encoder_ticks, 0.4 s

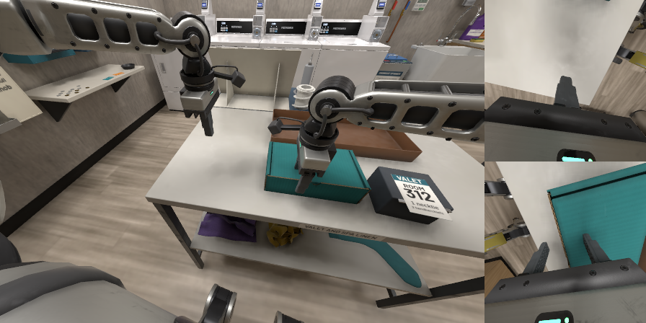R joints 100 20 -99 98 -85 82 -20, 428 -27 77, 6 1 -100, 99 14 6, 66. L joints 126 48 -121 104 -71 81 -33, 446 233 152, 7 1 -100, -99 -15 -7, 0. Torso joints 319. Base. Camera 118 26 396, 69 23 -69, 32 -95 0
3181,2273,921,3166,1079,2977,1816,66,3483,2593,676,3231,1239,2964,1674,0,319,0,0,2048

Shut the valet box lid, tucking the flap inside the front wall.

3193,2330,968,3151,1149,2997,1803,59,3483,2590,676,3230,1239,2964,1675,1,319,0,0,2048
